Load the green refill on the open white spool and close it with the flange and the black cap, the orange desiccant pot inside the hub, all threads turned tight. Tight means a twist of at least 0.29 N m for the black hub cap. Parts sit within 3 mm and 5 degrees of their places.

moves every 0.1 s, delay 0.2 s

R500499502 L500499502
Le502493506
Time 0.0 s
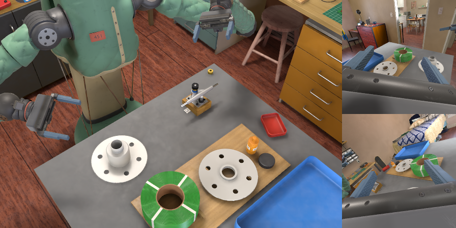C551 R425716421598507481480526405110e269774470 L534700497474507404409532527110e594783628

L500499501e506480517
Le508470524
R499498501 Le508466526
Le507467524
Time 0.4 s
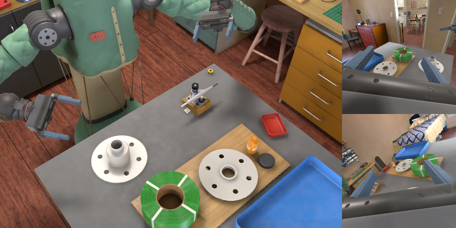C551 R425716421598507481480526405110e269774470 L534700496474507404409532527110e596775634

Le506467523
Le504469520
Le503469519
Le502471515
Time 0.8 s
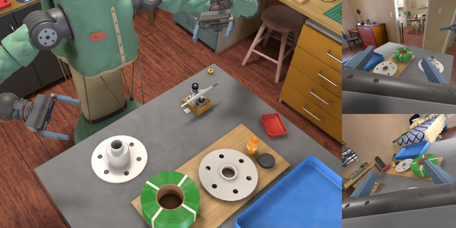C551 R425716420598507481480526405110e269774469 L535700496474507404409531527110e599761645

Le502474513
Le501475511
Le501478511
Le500480507
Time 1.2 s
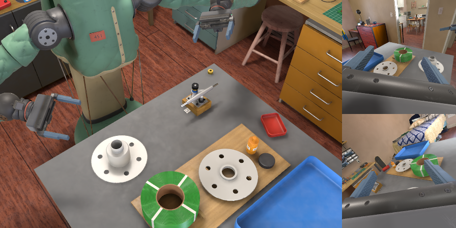C551 R425716420598507481480526405110e269774469 L535700496474507404409532527110e599749652

Le500483505
Le500484504
Le500487503
Le500486504
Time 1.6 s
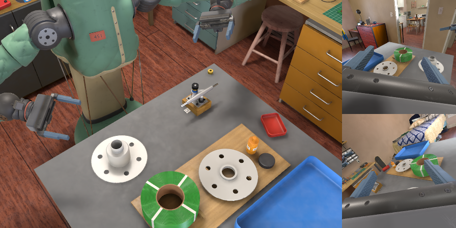C551 R425716420598507481480526405110e269774469 L535700496474507404409531527110e599740656

Le500488503
Le500490501
Le500490500
hold
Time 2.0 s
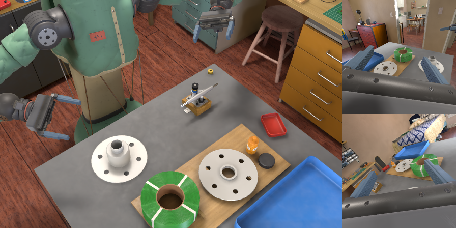C551 R425716421598507481480526405110e269774470 L535700497474507404409531527110e598735658

Le500491499
hold
Re500499499 Le500492501
hold
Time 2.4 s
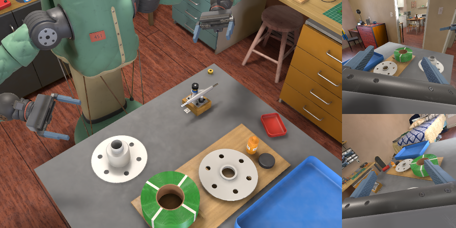C551 R425716420598507481480526405110e269774469 L535700496474507404409532527110e598731660

Re500498498 Le500492500
hold
Re501499498 Le500492500
hold
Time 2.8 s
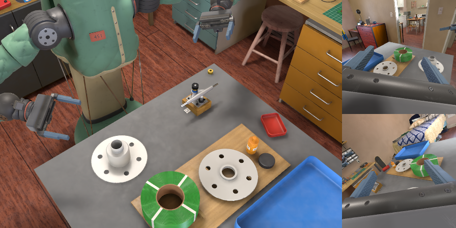C551 R425716421598507481480526405110e268774469 L535700497474507404409531527110e598728661

Re501498498 Le500493500
hold
Le500494500
hold
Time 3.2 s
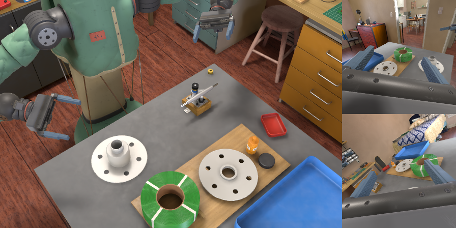C551 R425716420598507481480526405110e268774469 L535700497474507404409532527110e597725662

hold
hold
hold
R499500502500500501460 L499501496501500500468
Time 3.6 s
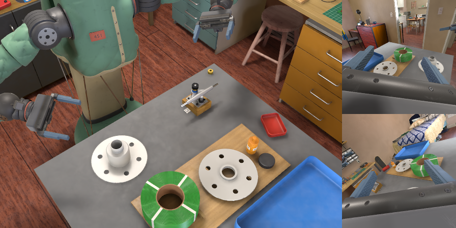C551 R425716420598507481480526405110e268774470 L535700497474507404409531527110e597724662

R498501503499500501460 L498504489502499500500
R497504503499499503460 L496510478504499501500e511499468
R496507504499498504460 L494515468507498501500
R495509505499498505500 L492518459508497501500
R494511506499498506500 L492521454509497501500
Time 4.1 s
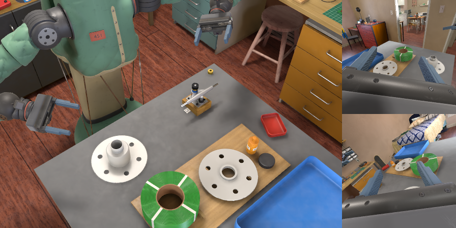C551 R424718421598510482480524405059e268774470 L534703490475511404408530527078e601724651

R493513507499498508500 L492522453510497502500e512500434
R492514509498497509500 L492523452510497502500
R491516510498497510500 L492522452510497501500
R491517510498497510500 L492523452510496501500
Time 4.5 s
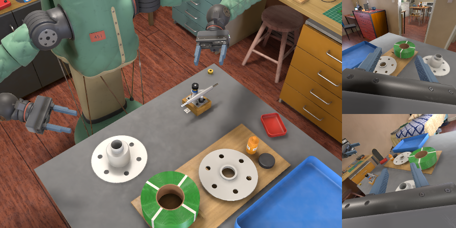C551 R422724424597520485481520404051e266773472 L530713468479525405407523527078e606724626

R491519510498497511500 L492523452510496501500e500498436
R490519510498497510500 L492523452510497501500
R489522511498497510500 L493521452510497501500
R488525512498497510500 L492522453510497502500
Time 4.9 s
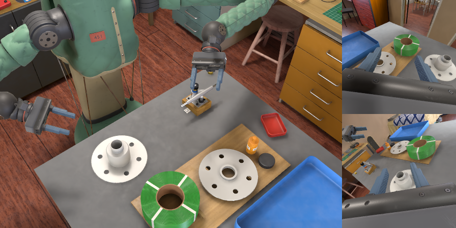C551 R418731426594532488482516403051e263773475 L527722450482536409405519526078e606724601

R488525513498497510500 L493523453510496502500
R488524513498497511500 L493523453510496501500e487500442
R489523511498497511500 L493522452510497501500e485497444
R490520509497497511500 L493521453509497501500e483497446
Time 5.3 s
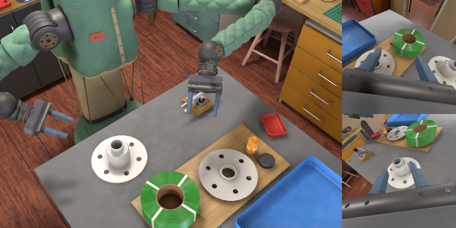C551 R413743431588546491484510402051e262776480 L523733427486551415404512524078e602724577

R492518508498497510500 L493522454509497501500e480501446
R493515508498496510500 L492521454509496502500e478499447
R493515507498497510500 L492523453510496502500e475502446
R494511506498497510500 L493520453509497501500e472502446
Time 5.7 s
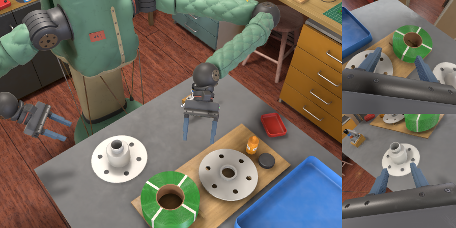C551 R409752434581558493488505401051e260773481 L520743407488562422403507521078e594723556

R496508505498497509500 L493522453508498501500e470505447
R497506504498498508500 L493523454507498501500
R498503502499498506500 L494521461507497501500
R499503503499498505500 L495520469508497501500
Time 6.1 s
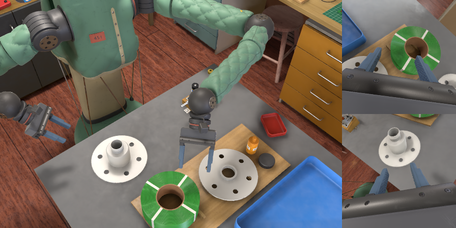C551 R408756435574567494491502400051e258766479 L517752390489570429402503519078e583723537

L497515481507497501500
R500500502499500502500 L498509492505498501500
R500499502500500501500
L501499502
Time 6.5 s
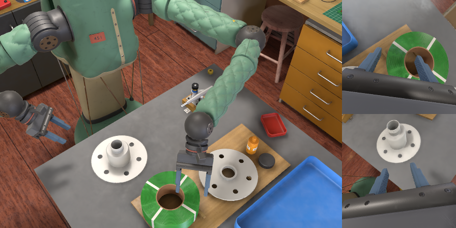C551 R407757436570571495493500400051e258762478 L515760378490577437401500515078e576725526

hold
hold
hold
hold
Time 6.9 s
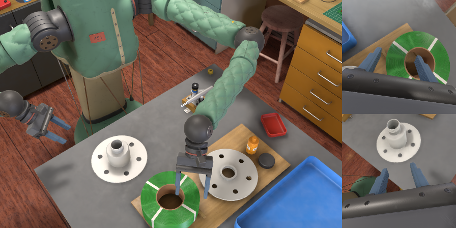C551 R407757436569572495493500400051e258761477 L515760378491578438401500515078e576725526

R500498502
R500497503 L501497503
R500497503
hold
L500498501
hold
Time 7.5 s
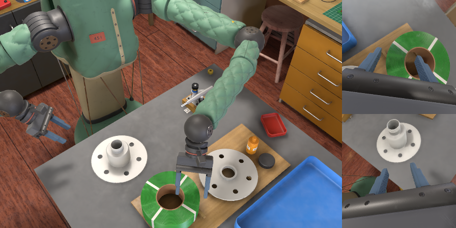C551 R407757436569572495493500400051e258761477 L515760378491577437401500515078e576725526

L500501501
L500507501
L500513501
L500518500501500500500
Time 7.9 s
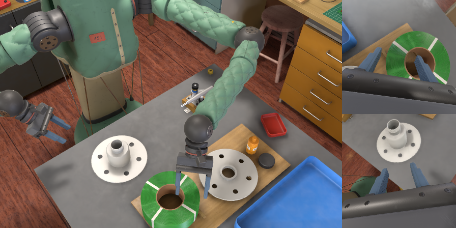C551 R407757436569572495493500400051e258761477 L515762378491577437401500515078e576725526

L500519500
L500518500
L500512500
L500504501
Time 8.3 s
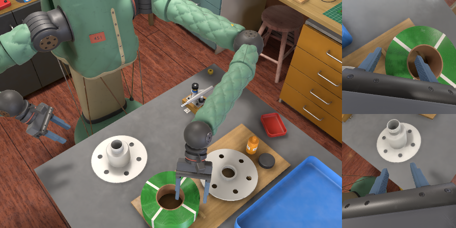C551 R407757436569572495493500400051e258761477 L515770377491578438401500515078e575729526

hold
hold
hold
L501499501500500500469
hold
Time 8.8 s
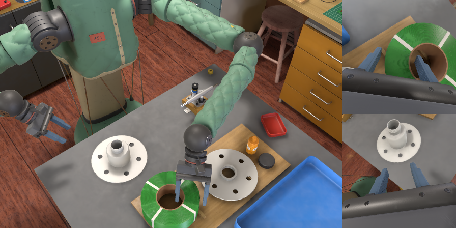C551 R407757436569572495493500400051e258761477 L515771377491578438401500515078e575730526

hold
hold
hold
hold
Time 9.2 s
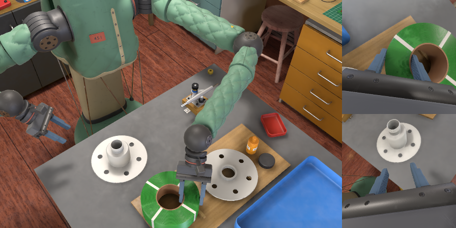C551 R407757436569572495493500400051e258761477 L515771377491578438401500515054e575730526

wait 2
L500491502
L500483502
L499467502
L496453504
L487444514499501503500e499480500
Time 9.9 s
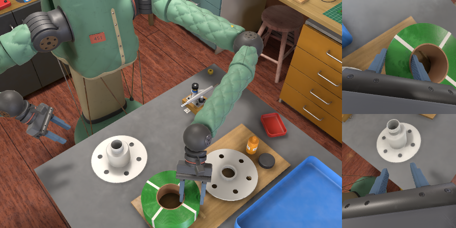C551 R407757436569572495493500400051e258761477 L515767377493579439401503515054e575727525

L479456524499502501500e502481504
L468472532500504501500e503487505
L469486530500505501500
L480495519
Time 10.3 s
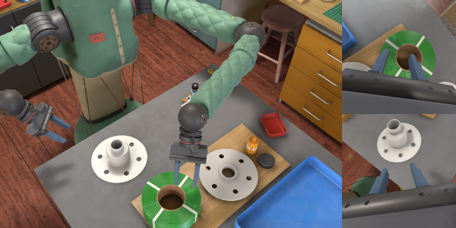C551 R407757436569572495493500400051e258761477 L505748387488578438402500519047e577718528

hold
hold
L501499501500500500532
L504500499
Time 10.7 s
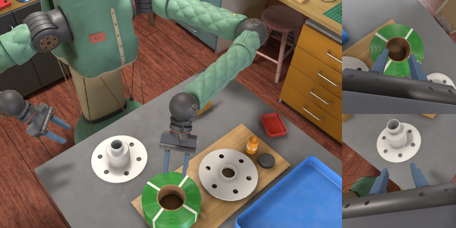C551 R407757436569572495493500400051e258761477 L502748389487578439402500521047e578718529

L509503494
L517510487500499500500
L523515481500498500500
L526519478500497500500
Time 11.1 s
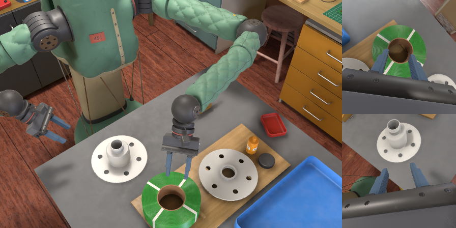C551 R407757436569572495493500400051e258761477 L505750387488578439402500520048e577719529

L524519480499497500500
L518516486499497500500
L511511493500497500500
L504504498
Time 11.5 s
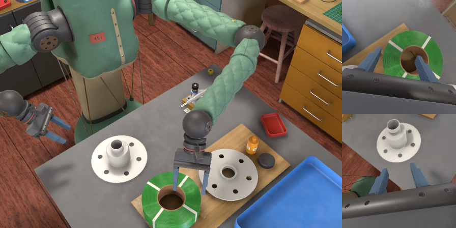C551 R407757436569572495493500400051e258761477 L515759377490578438401500516079e576724526

hold
hold
L501498502
L501499502
L501502501
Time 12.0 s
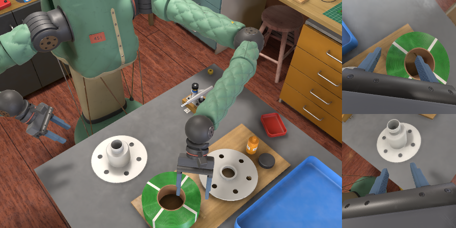C551 R407757436569572495493500400051e258761477 L516760377491578438401500515079e575725526

L500507501
L500512501499500500500
L500516502
L501517502
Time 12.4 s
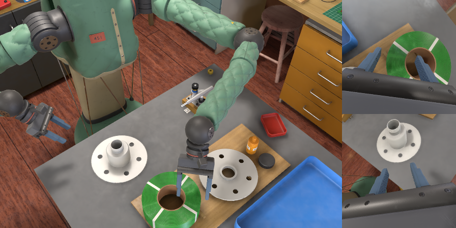C551 R407757436569572495493500400051e258761477 L516762377491578438401500515079e575727526

L501517502e497509496
L501513501
L500509501
L500505502
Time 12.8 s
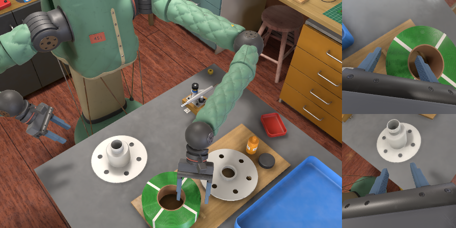C551 R407757436569572495493500400051e258762477 L516770377491577437401500515079e576729526

hold
hold
hold
L500498501500500500460
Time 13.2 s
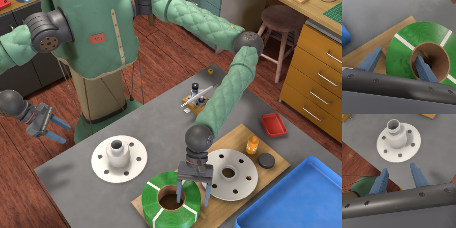C551 R407757436569572495493500400051e258762477 L516772377491578437401500515079e576730526

L500498501500500500460
L500498501500500500460
L500498501500500500460
L501498501500500500460
L500498502499500500490
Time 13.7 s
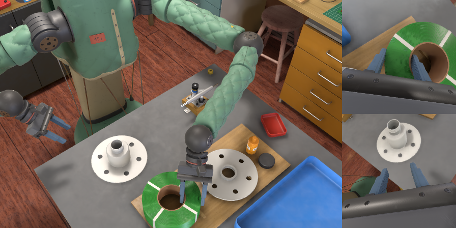C551 R407757436569572495493500400051e258762477 L516772377491578438401500514055e576730526

L500498502499500500490
L500498502499501500490
hold
hold
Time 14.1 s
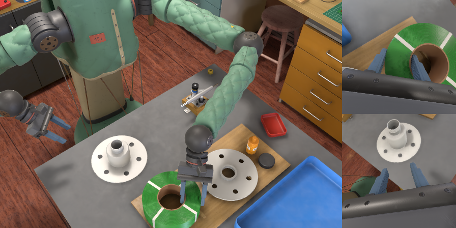C551 R407757436569572495493500400051e258762477 L516772377491578437401500514055e576730526

hold
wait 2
L500492501e495496495
L500483501
L500467502
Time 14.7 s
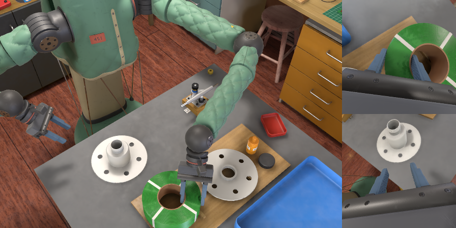C551 R407757436569572495493500400051e258761477 L516772377490578438401500515055e576730526

L496454506
L487444515500501503500
L476449525500503503500
L466463534500504503500
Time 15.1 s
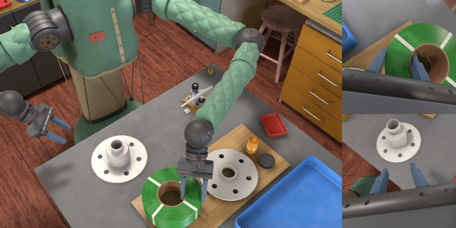C551 R407757436569572495493500400051e258761478 L515758379492578438401502516054e576722527

L460480539500505503500e505497507
L456490542499505503500e505498507
L456494543500505503500e503501504
L456495544500505503500e503501504
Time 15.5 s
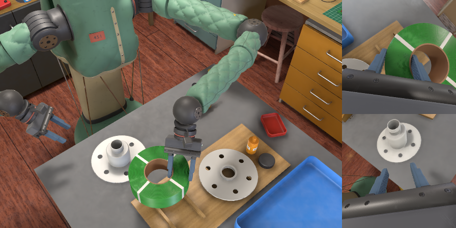C551 R407757436569572495493500400051e258761478 L501749391488578438402502522054e579716531

L455496544500506503500e501504501
L455497544500505503500e500502500
L455498543501505503500e498503497
L460500539501505503500e497504496
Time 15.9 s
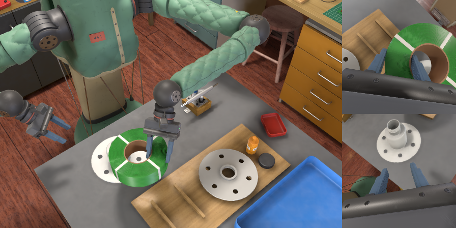C551 R407757436569572495493500400051e258761478 L482749410483577439404503529054e580715533

L465503534500505503500e498508496
L476505525500504503500e499510497
L485506516501504503500e499511497
L494503508e499509498
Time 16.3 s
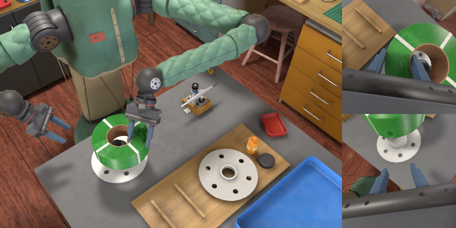C551 R407757436569572495493500400051e258761478 L469750422480577440406503534054e580715532

Le499506498
hold
L500495502500500504500
hold
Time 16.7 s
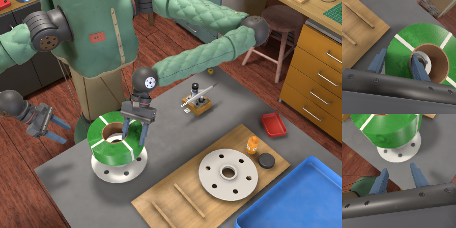C551 R407757436569572495493500400051e258761478 L466753425478578441407502537054e580716532

hold
L499499501501500503500
L498504501501500504500
L498509501
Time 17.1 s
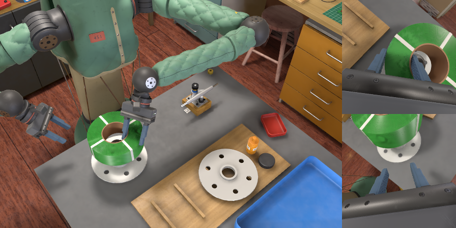C551 R407757436569572495493500400051e258761478 L466753425477577441407501537054e580717532

L499511502
L499512503
Re500495498 L499513503e498510497
L500515503e498509498
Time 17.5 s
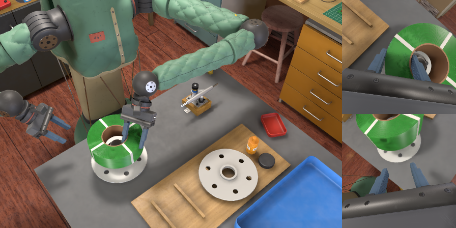C551 R407757436569572495493500400051e258761478 L465759424477577441407500537054e580721532

Re500496498 L500517503e499515497
L500518503
L500514502
L500509502
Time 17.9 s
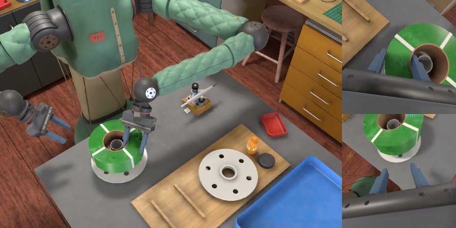C551 R407757436569572495493500400051e258761478 L465767424477577441407500537054e580725531

L500504503
hold
L500497503
hold
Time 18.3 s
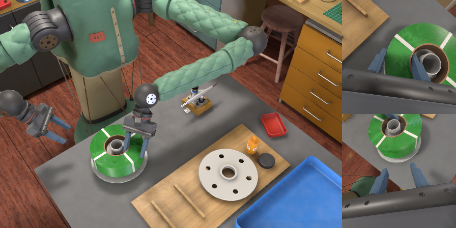C551 R407757436569572495493500400051e258761478 L465771424476577441407500537054e580728532

hold
L501496502
hold
hold
hold
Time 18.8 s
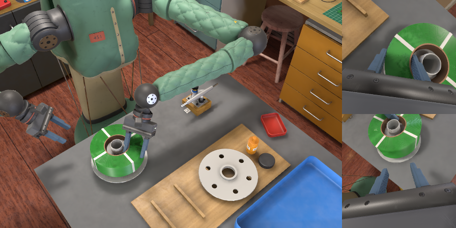C551 R407757436569572495493500400051e258761478 L466771424476577441407500537054e580728532

L499498501500500500510
L499498501500500500506
L499499502500500501500
hold
hold
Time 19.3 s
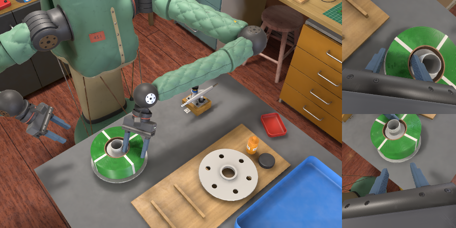C551 R407757436569572495493500400051e258761478 L465771424477577441407501537060e580728531

hold
hold
L500495501
L500489501
L502479501
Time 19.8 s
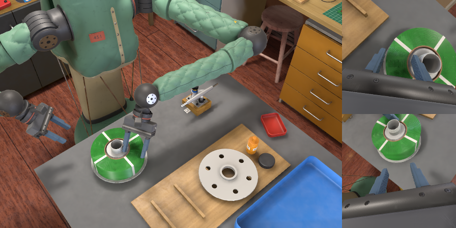C551 R407757436569572495493500400051e258761478 L465771424476577441407500537060e580728532

L505469501
L520468498500497500500e506485508
L538476495499493500500e511489516
L552485493499491500500e515494523
